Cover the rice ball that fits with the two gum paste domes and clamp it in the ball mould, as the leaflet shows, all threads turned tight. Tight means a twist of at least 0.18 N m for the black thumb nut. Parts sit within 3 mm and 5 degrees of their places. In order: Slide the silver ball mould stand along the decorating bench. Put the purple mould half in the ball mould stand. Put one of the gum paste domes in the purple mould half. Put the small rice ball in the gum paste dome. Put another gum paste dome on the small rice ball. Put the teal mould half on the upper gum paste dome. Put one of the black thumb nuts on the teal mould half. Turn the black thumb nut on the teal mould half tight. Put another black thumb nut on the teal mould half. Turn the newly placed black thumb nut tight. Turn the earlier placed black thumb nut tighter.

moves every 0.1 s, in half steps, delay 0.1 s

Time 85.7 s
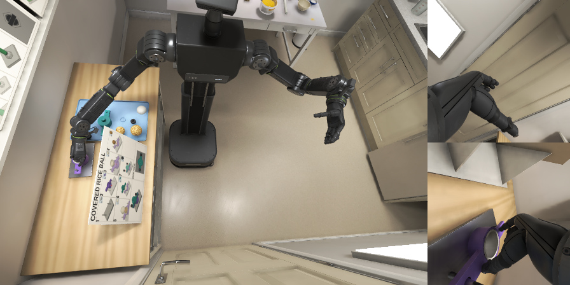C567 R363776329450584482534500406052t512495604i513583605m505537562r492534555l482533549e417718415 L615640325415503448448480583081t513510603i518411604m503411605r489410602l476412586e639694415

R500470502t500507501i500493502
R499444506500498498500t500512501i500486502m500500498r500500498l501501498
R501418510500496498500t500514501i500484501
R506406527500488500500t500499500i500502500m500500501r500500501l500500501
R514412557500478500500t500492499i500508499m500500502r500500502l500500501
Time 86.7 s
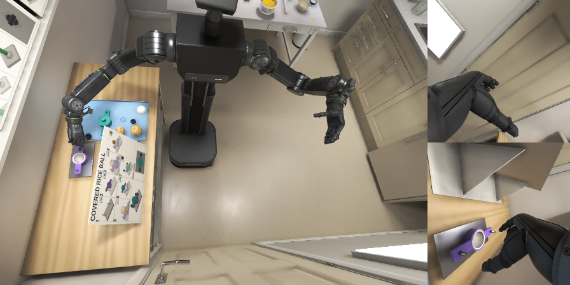C567 R368755345455584471554500416048t513498604i513580606m505537563r492534556l482533550e414710436 L615640325415503448449481583081t513510603i518411604m503411605r489410602l476412586e639694415

R577496605500456498500
R587510595500460498500
R598522586500466498500
R606536570500470498500
R611546558500476498500
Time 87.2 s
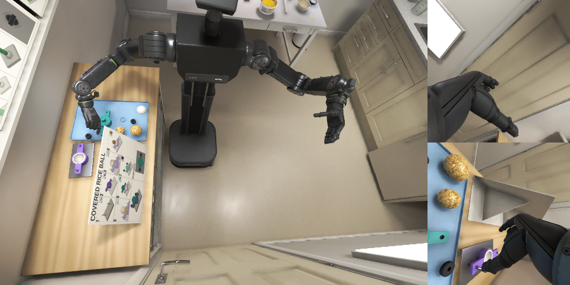C567 R385755366466584459578501437048t513498604i513580605m505537563r492534556l482533550e426707456 L615640325415503448448481583081t513510603i518411604m503411605r489410602l476412586e639694415

R607558544500482498500
R593574534500486500500
R570578523
R542570513
R519552506500498498500
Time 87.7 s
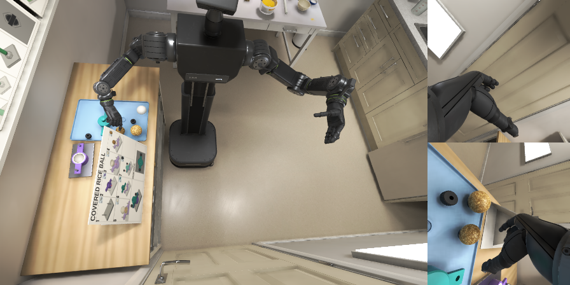C567 R404768374470584455584501446048t513498604i513580605m505537563r492534556l482533550e438710461 L616640325415503448448481583081t513510603i518411604m503411605r489410602l476412586e639694415

hold
R500512502
hold
hold
hold
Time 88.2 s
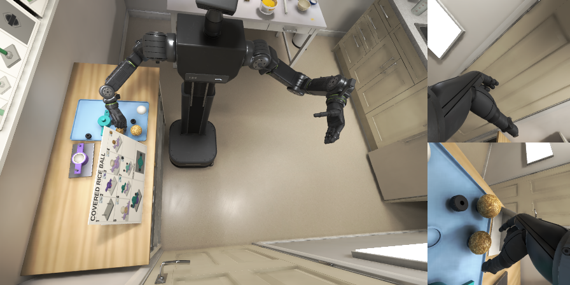C567 R406773375471584455584500446048t513498604i513580605m505537563r492534556l482533550e439712460 L615640325415503448449481583081t513510603i518411604m503411605r489410602l476412586e639694415

R500516500t500503500i500498500
R498534500t500504501i500497501m500500499r500500499l500500499
R498546500i500497500m500500498r500500498
R498546500t500501500i500499500m500499500r500500499l501500500
R500532500t500502500i500499500m500500499l501500499
Rm500500499r500500499
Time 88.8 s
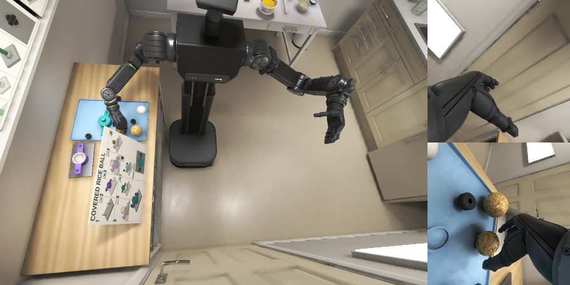C567 R406780375471584454584500446043t513501605i513577606m505536562r492534554l482533550e440714457 L615640325415503448449481583081t513510603i518411604m503411605r489410602l476412586e639694415

Rt500499500m500500501r500500501l500500501
Rt500501500i500499500m500500501l500500501
Rm500500499r500501500l500500499
Rt500501500r500501498
Rt500502499i500499499m500500501r500500501l500500501
Ri500498499
Rt500503500i500497500l500500501
Rt500505500i500495500
Rt500505500i500494500
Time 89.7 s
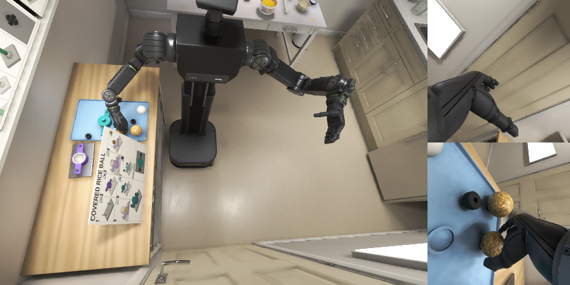C567 R406781375471584455584500446037t513505604i513574605m505537562r492534556l482533550e440715457 L615640325415503448449481583081t513510603i518411604m503411605r489410602l476412586e639694415

hold
Rt500504500i500495500
Rt500499500i500499500
Rt500502500i500497500m500500499r500500499
Rm500500498r500500498l500500499
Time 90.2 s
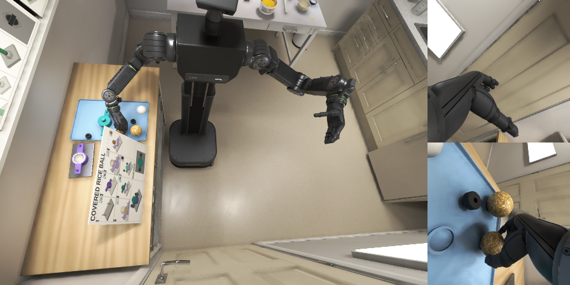C567 R406781375471584455584500446031t513509604i513568605m505537562r492534555l482533550e440715457 L615640325415503448449481583081t513510603i518411604m503411605r489410602l476412586e639694415

Rt500503500i500497500l500500498
Rt500503500i500497500m500500498r500500498
hold
Rt500503500i500496500
Rm500500499r500501499
hold
R498498500
R498480500
R498458500
R496428501
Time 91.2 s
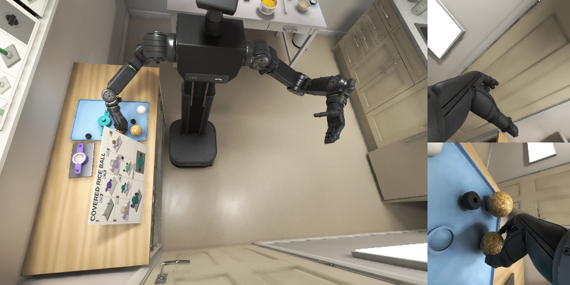C567 R406780375471584455584500446030t513509604i512567605m505537559r492535552l482533548e440714458 L615640325415503448449481583081t513510603i518411604m503411605r489410602l476412586e639694415

R486408498500502500500
R454412486500510500500
R420432472500518500500
R391458456500526500500
R379476444498530500500
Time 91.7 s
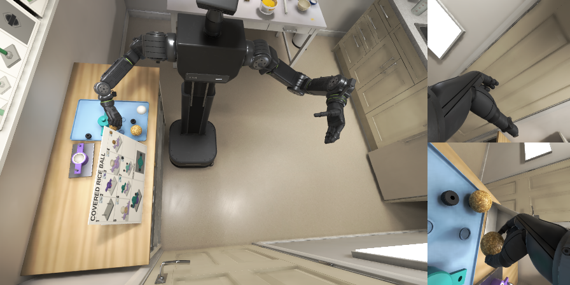C567 R398764372468585457581500441030t513509604i512567605m505537559r492535552l482533548e433709458 L616640326415503448449481583081t513510603i518411604m503411605r489410602l476412586e639694415

R380484429498532500500
R388486418498534500500
R401488406500534502500
R411488395500534502500
R426488383500534502500
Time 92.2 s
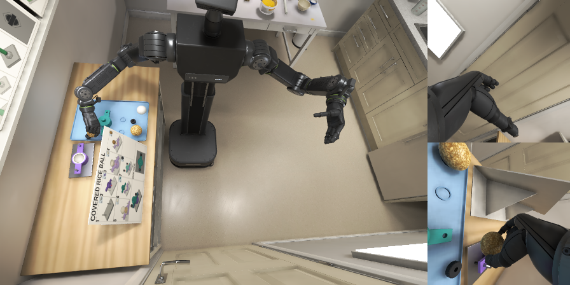C567 R375761356460585465566500425030t513509604i512567605m505537559r492535552l482533548e420712442 L615640325415503448449481583081t513510603i518411604m503411605r489410602l476412586e639694415

R439490377500532502500
R453504379500530502500
R463522392500526502500
R478538424498518502500
R490542457
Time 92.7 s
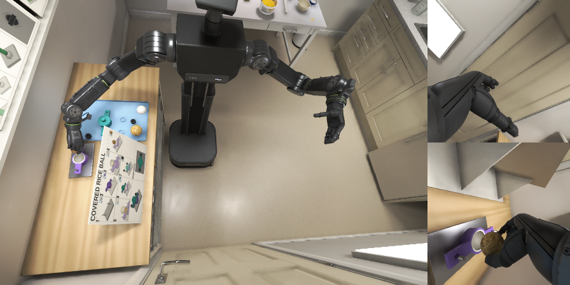C567 R364762333454585474549500413030t513509604i512567605m505537559r492535552l482533548e413713421 L615640325415503448448480583081t513510603i518411604m503411605r489410602l476412586e639694415

R498534484
hold
hold
hold
hold
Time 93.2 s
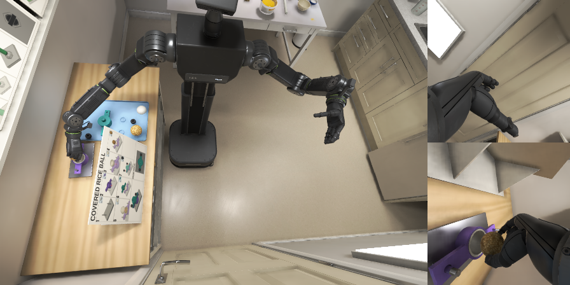C567 R363768329452584475547500412030t513509604i512567605m505537559r492535552l482533548e414715418 L615640325415503448448481583081t513510603i518411604m503411605r489410602l476412586e639694415

hold
Rt499504500
hold
R501496504
hold
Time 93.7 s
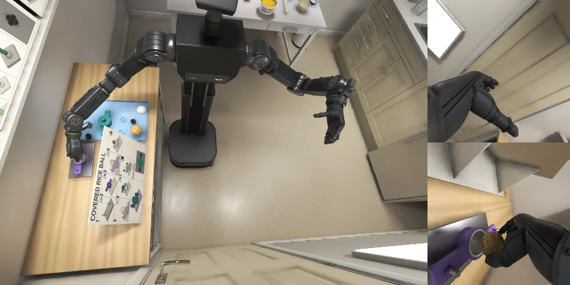C567 R363768329452584475547500412030t512510605i512567605m505537559r492535552l482533548e414715418 L615640325415503448448480583081t513510603i518411604m503411605r489410602l476412586e639694415

hold
hold
R500502502
R503506504500502500500
R503510504
R501514504
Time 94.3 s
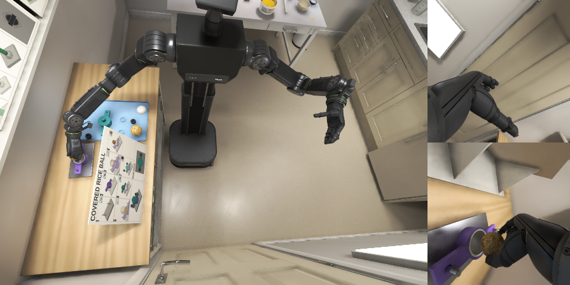C567 R363768329452584475546500411030t512510605i512567605m505537559r492535552l482533548e415715418 L615640325415503448448480583081t513510603i518411604m503411605r489410602l476412586e639694415

R500520502500500500500
R500526502
R500530502
R500530502
R500526502
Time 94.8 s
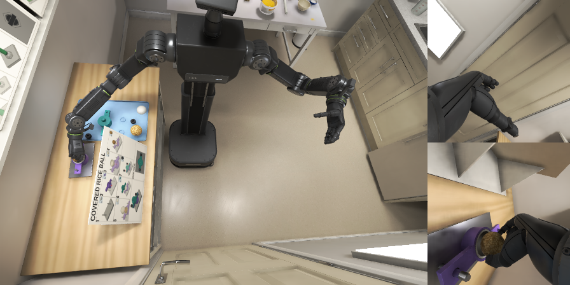C567 R363773330452584475546500411030t512510605i512567605m505537559r492535552l482533548e416716416 L615640325415503448448480583081t513510603i518411604m503411605r489410602l476412586e639694415

R500520502
R500512502
hold
hold
Rt502503500
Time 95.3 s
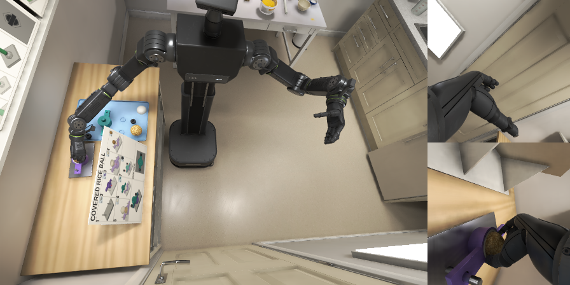C567 R363776330452584475546500411030t511510605i512567605m505537559r492535552l482533548e416717414 L615640325415503448448480583081t513510603i518411604m503411605r489410602l476412586e639694415

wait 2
Rt501502500i500499500
Rt499500500i500501500
Rt500499500
Rt500498500i500502500
Rt500498500i500503500
Rt500497500i500504500
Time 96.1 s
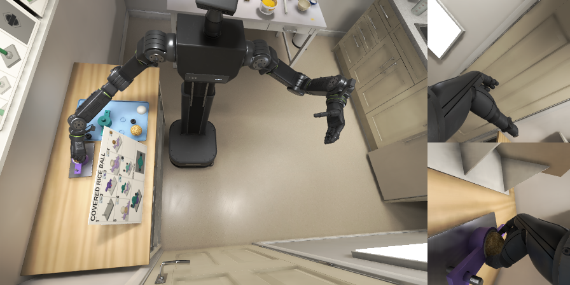C567 R363776330452584475546500411031t511508605i512568605m505537559r492535552l482533548e416717414 L615640325415503448449480583081t513510603i518411604m503411605r489410602l476412586e639694415

Rt501494500i501510500m500500501r500500501l500500501
Rt501496500i501511500m500500502r500500502
Ri501512499m500500503
Ri501513499l501500501
Rt501500500i501513499r500499501
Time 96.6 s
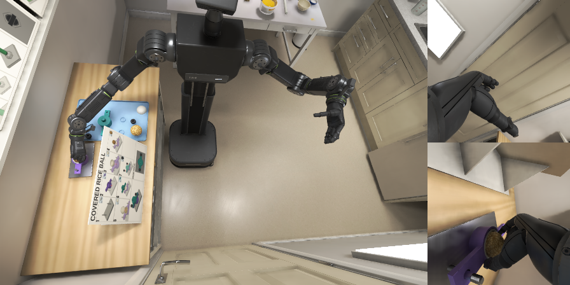C567 R363776330452584475546500411038t512503605i513570606m505537561r492535554l482533549e416717414 L615640325415503448449481584081t513510603i518411604m503411605r489410602l476412586e639694415

Ri501514499
Ri501515498l500500501
Ri501516498
R504490497i501517497
R503472496
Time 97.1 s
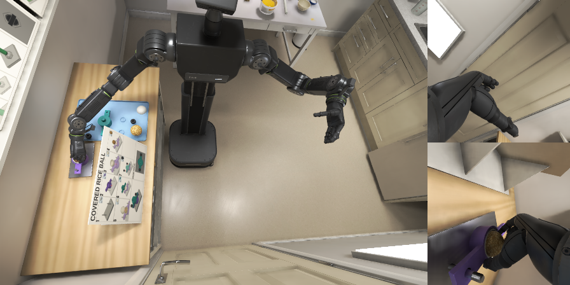C567 R363776330452584475546500411038t513503605i513571606m505537562r492534555l482533550e416717415 L615640326415503448449481584081t513510603i518411604m503411605r489410602l476412586e639694415

R504444499i500518497
R503416510501500496500i499497501
R511414539503502490500i499490502
R524436573507506479500i500489502
R534468604510508470500
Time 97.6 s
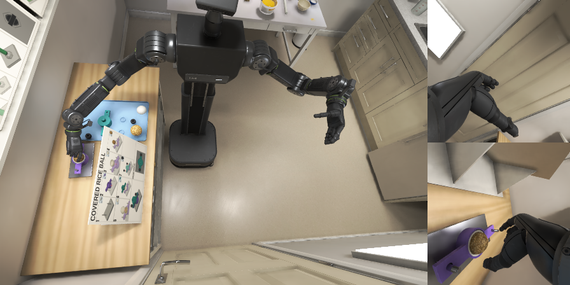C567 R365763334456587477545499411042t513503605i513578605m505537562r492534555l482533550e413713424 L615640325415503448448481583081t513510603i518411604m503411605r489410602l476412586e639694415

R540492620511510464500
R543502625511510462500i500499500
R545508627513510460500
R549510627513510460500
R555510624513510460500
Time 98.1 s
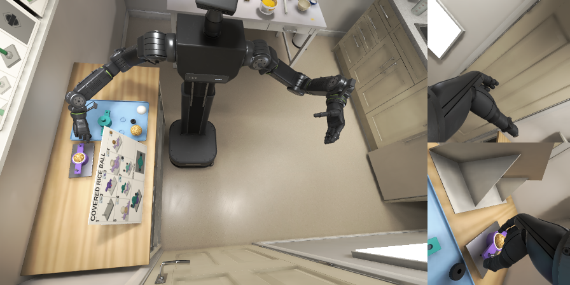C567 R373762357475596486539497408041t513503605i513576605m505537562r492534555l482533550e417711439 L615640325415503448449481583081t513510603i518411604m503411605r489410602l476412586e639694415

R561512621513510460500
R568512616513510460500
R573514611513510458500
R583514606513510458500
R588514601513510458500
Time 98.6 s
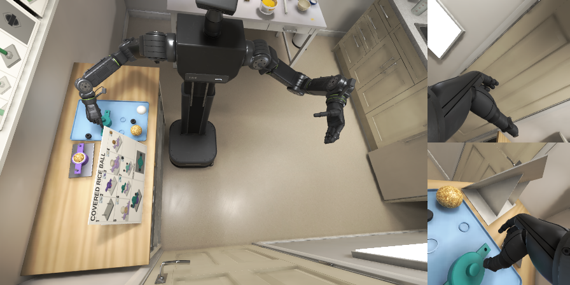C567 R389765383504600497530495405041t513503605i513576605m505537562r492534555l482533550e427707457 L615640325415503448448481583081t513510603i518411604m503411605r489410602l476412586e639694415

R595514594513510460500
R601514589513510460500
R604514583513510460500
R607514578513510458500e551470548
R609514576513508458500e531448552
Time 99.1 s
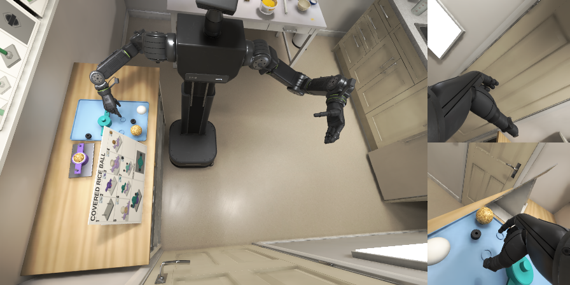C567 R409768401531595504522497403041t513503605i513576605m505537562r492534555l482533550e439704468 L615640325415503448448481583081t513510603i518411604m503411605r489410602l476412586e639694415

R605522573513508462500e520446546
R596540566512508466500e522468531
R573552551508508473500e524496511
R547556532
R522546515503502490500
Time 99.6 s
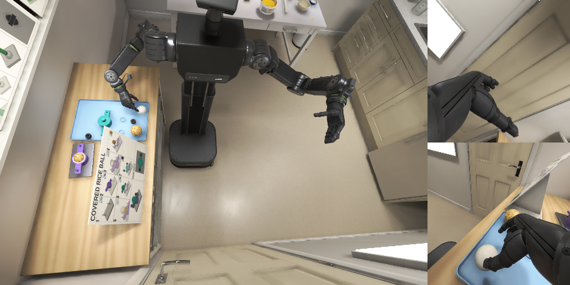C567 R427774413550586509517500401041t513503605i513576605m505537562r492534555l482533550e443698474 L615640326415503448449481583081t513510603i518411604m503411605r489410602l476412586e639694415

hold
hold
hold
hold
hold
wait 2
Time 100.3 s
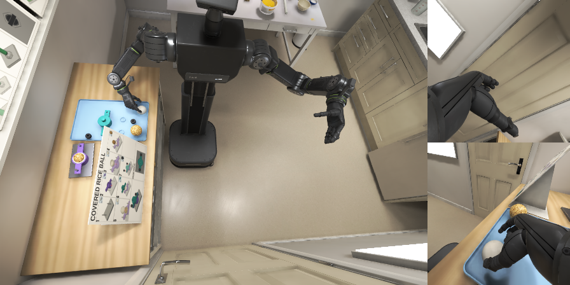C567 R429778414552585509517500401041t513503605i513576605m505537562r492534555l482533550e444700472 L615640325415503448449481583081t513510603i518411604m503411605r489410602l476412586e639694415

R498502498
hold
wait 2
R500518498t500496500i500503500
R500534498t500494500i500506500
R500548498
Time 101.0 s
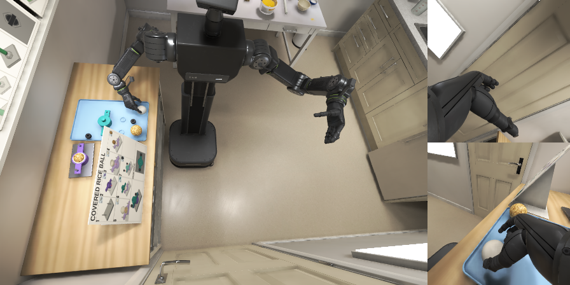C567 R429781414553585509517500401045t513500605i513579605m505537562r492534555l482533550e444702471 L616640326415503448449481583081t513510603i518411604m503411605r489410602l476412586e639694415

R498548498e489520481
R498536500500500502500e488512487
hold
hold
Rm500500501
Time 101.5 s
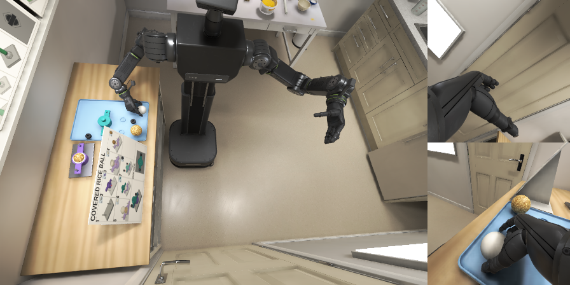C567 R428787414552585509517500401050t513497605i513582605m505537562r492534555l482533550e442704469 L615640325415503448449481583081t513510603i518411604m503411605r489410602l476412586e639694415

hold
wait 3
Rt500505500i500495500
hold
Ri500495500
Rt499505500i500495500
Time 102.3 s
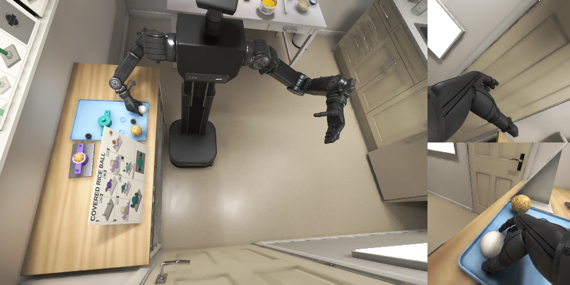C567 R429787414552585509517500401043t514501605i513577605m505537563r492534555l482533550e442704469 L616640325415503448449481583081t513510603i518411604m503411605r489410602l476412586e639694415

Rt499505500i500494500
hold
Rt499504500i499494500
Rt499504500i499494500
hold
Rt499499500i500499500
Rt499502500i500497500m500500499l500500499
Rm500500498r500500498l500500498
Rt499503500
Ri500496500m500500498
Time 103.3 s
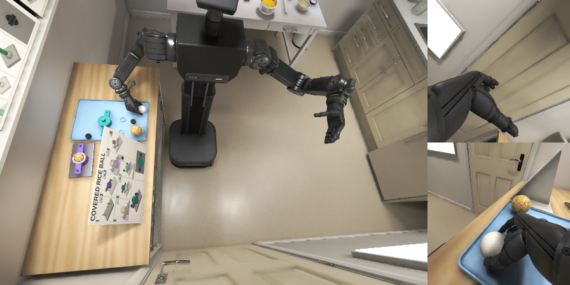C567 R429787414552585509517500401036t513505605i513571605m505537561r492534554l482533549e442704469 L616640325415503448449481583081t513510603i518411604m503411605r489410602l476412586e639694415

hold
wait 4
R498482500
R498456498
R493422495t500504500m500500499r500501499l500500499
R486402486500502500500
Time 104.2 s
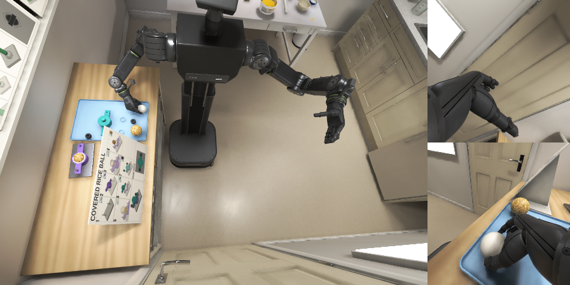C567 R428781414552585509517500401035t512506604i513570605m505537560r492534553l482533548e443701471 L615640325415503448448481583081t513510603i518411604m503411605r489410602l476412586e639694415

R466410458500508498500
R442432427500514498500
R420458404498520498500
R411474391498522498500
R406482389498524500500
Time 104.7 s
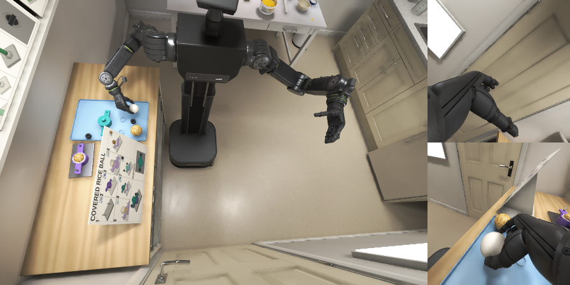C567 R417768400553585504508500400034t513507604i513570605m505537559r492534552l482533547e434699469 L616640326415503448449481583081t513510603i518411604m503411605r489410602l476412586e639694415

R406484387500526500500
R406482389500530502500e435520436
R408482389500534500500e439516434
R408484389498538502500
R409484391498542502500t502503500i500496500
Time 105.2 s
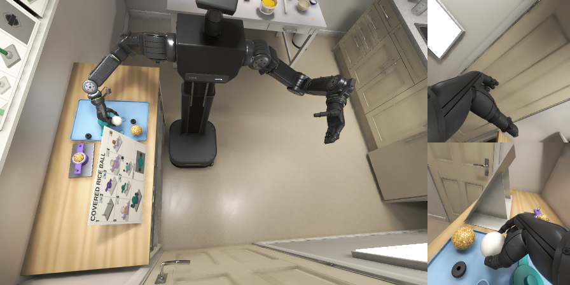C567 R399765377553584493487500401034t513507604i513570605m505537559r492534552l482533547e422703455 L615640325415503448449481583081t513510603i518411604m503411605r489410602l476412586e639694415

R411484393500546502500
R413484397500548502500
R418486402500550502500
R423486407498550502500
R428486413498552502500t499503500
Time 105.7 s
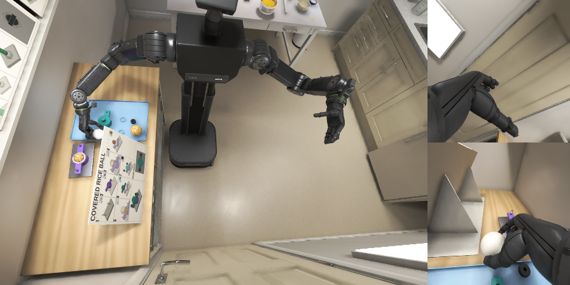C567 R382762355548585477456501410033t514507604i512569605m505537559r492534552l482533547e414705442 L615640325415503448448481583081t513510603i518411604m503411605r489410602l476412586e639694415

R430488417498552502500
R431488419500552502500e465488448
R433490420500552502500
R435504422500550502500
R440520427498546502500
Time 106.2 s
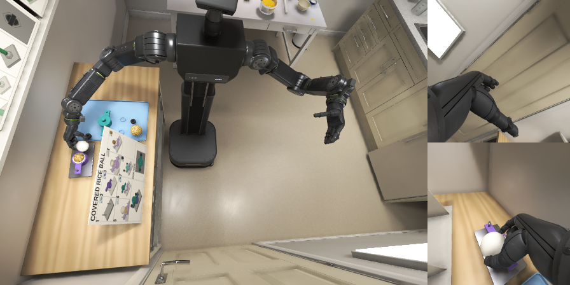C567 R368760337537585462428501431033t513507604i512569605m505537559r492534552l482533547e407704430 L615640325415503448448481583081t513510603i518411604m503411605r489410602l476412586e639694415

R457536447498534502500
R474544469
R488536487500510502500
hold
R500508502
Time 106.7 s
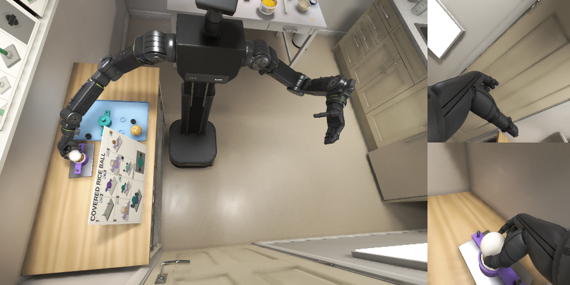C567 R362767329531585457418500443033t513507604i512569605m505537559r492534552l482533547e408707421 L615640325415503448448480583081t513510603i518411604m503411605r489410602l476412586e639694415

hold
hold
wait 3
R501498504
hold
hold
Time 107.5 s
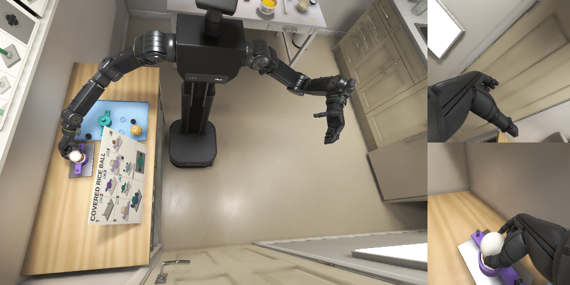C567 R362767329530585456418500443033t513507604i512569605m505537559r492534552l482533547e408708421 L615640325415503448448480583081t513510603i518411604m503411605r489410602l476412586e639694415

hold
R501500504
R499504504
R499510504
R499516504
R500522502
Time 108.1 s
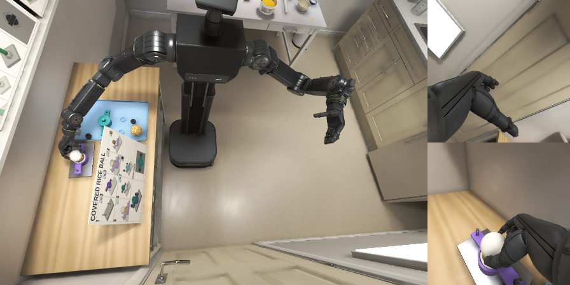C567 R362768330530585457418500443033t513507604i512569605m505537559r492534552l482533547e408708421 L615640325415503448448481583081t513510603i518411604m503411605r489410602l476412586e639694415

R500526502
R500530502
R500530502
R500526502
R500520502
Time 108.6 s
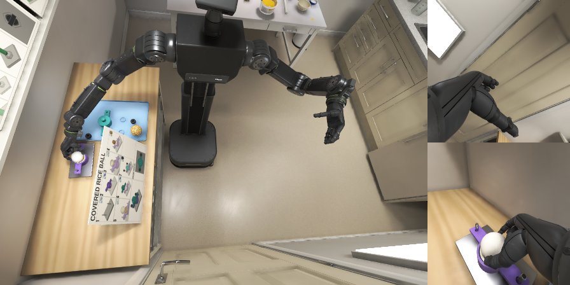C567 R362774330530585456418500443033t513507604i512568605m505537559r492534552l482533547e410710417 L615640325415503448448480583081t513510603i518411604m503411605r489410602l476412586e639694415

hold
R501506504
hold
hold
hold
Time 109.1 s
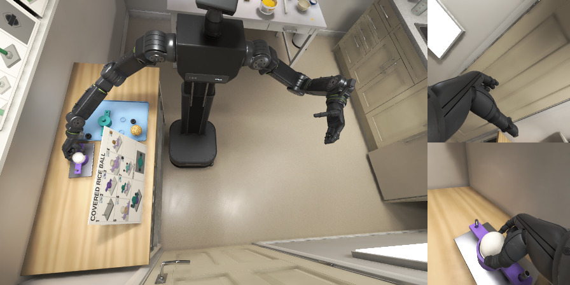C567 R362776330530585456418500443034t513507604i512569605m505537559r492534552l482533547e410711416 L615640325415503448448480583081t513510603i518411604m503411605r489410602l476412586e639694415

Ri500497500
Rt500501500i500499500
Rt500499500i500501500
Rt500499500i500502500
Rt500498500i500502500
Rt500497500i500502500
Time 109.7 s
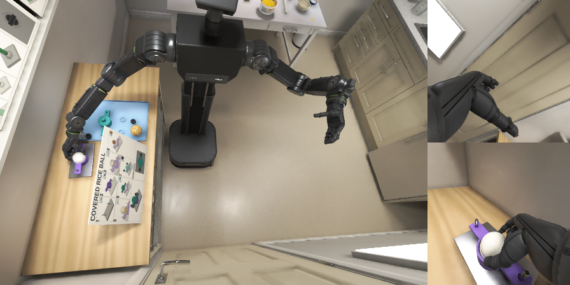C567 R362776330530585457418500443036t513505604i513571605m505537559r492534552l482533547e411711416 L615640325415503448448480583081t513510603i518411604m503411605r489410602l476412586e639694415

Rt500494500i500506500m500500501
Rt500493500i500508500m500500502r500500502l500500501
Rt500496500i500507500m500500503
hold
R500494502r500499502l501500502
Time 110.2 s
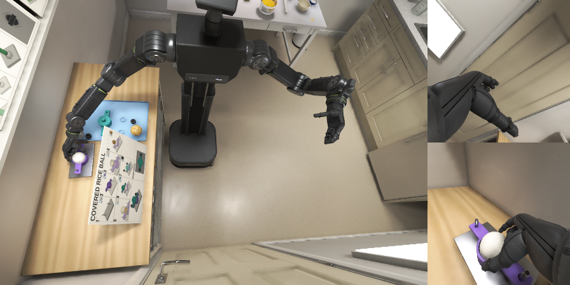C567 R362776330530585457418500443047t513498604i512580605m505537562r492534554l482533548e411711416 L615640325415503448448481583081t513510603i518411604m503411605r489410602l476412586e639694415

R500478502t499500500
R500456502
R500426502
R503400504
R506378513
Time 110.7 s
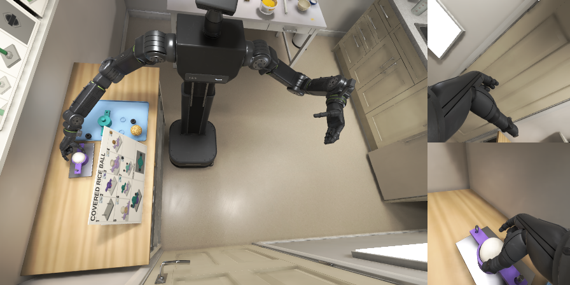C567 R362766330530585457418500443047t512498604i512580605m505537562r492533556l483533550e408707422 L615640325415503448449480583081t513510603i518411604m503411605r489410602l476412586e639694415

R510370527
R519376550500498500500
R526388573502498502500
R535416598
R542442617502498502500
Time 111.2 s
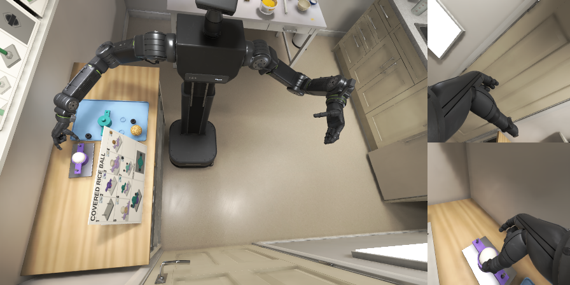C567 R365743340529586457418500443047t512499604i512580605m505537562r492533556l483533550e407699439 L615640325415503448449481583081t513510603i518411604m503411605r489410602l476412586e639694415

R546470629502498502500e573504609
R546490635504498501500e598526598
R547506637504498501500e614540584
R548518635504498501500e615532577
R548538631e603508575
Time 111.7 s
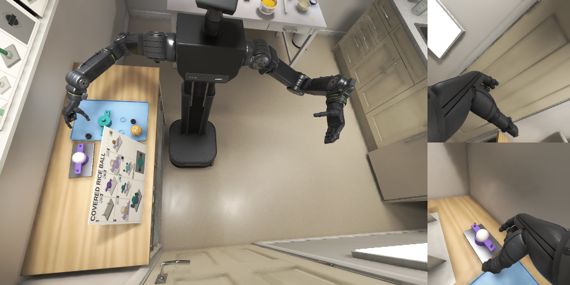C567 R374740367527587459418499443047t512498604i512580605m505537562r492533556l483533550e425703459 L615640325415503448448481583081t513510603i518411604m503411605r489410602l476412586e639694415

R543558621504498499500
R534586602504498499500
R527606579
R517620552
R510620529
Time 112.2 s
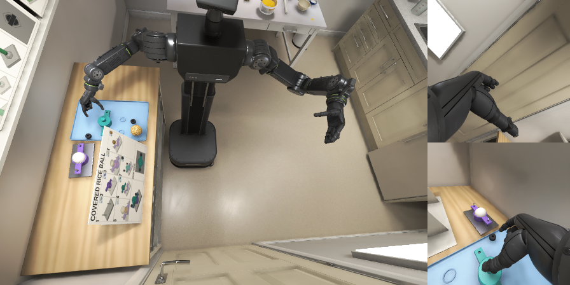C567 R381757387528588461419500442047t512498604i512580605m505537562r492533556l483533550e440704467 L616640326415503448449481583081t513510603i518411604m503411605r489410602l476412586e639694415

R504602514
R501578504
R500546502
hold
hold
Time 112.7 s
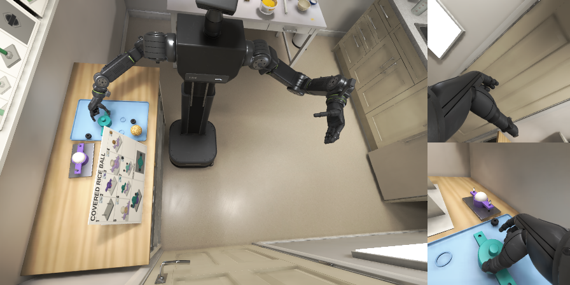C567 R381772389528588462419500442047t512498604i512580605m505537562r492533556l483533550e442710464 L615640325415503448449481583081t513510603i518411604m503411605r489410602l476412586e639694415

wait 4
R498500498
hold
R498502498
hold
hold
